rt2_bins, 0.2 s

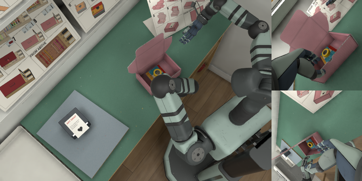R 551 -177 1012, -8 100 2, 6 2 -100, 60, tips 13 3 104, 18 76 105, 4 76 105, -11 76 102. L 436 35 901, 19 0 -98, -98 3 -19, 29, tips 12 -19 104, 18 -61 105, 4 -60 105, -11 -61 102. Base. Camera 38 464 2119, 34 -21 -92, -60 -80 -4

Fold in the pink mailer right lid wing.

0 133 131 131 131 155 121 63 128 128 128 128 128 128 128 128 128 128 128 128 131 127 122 127 133 130 162 128 128 128 128 128 128 128 128 128 128 128 128 128 128 128
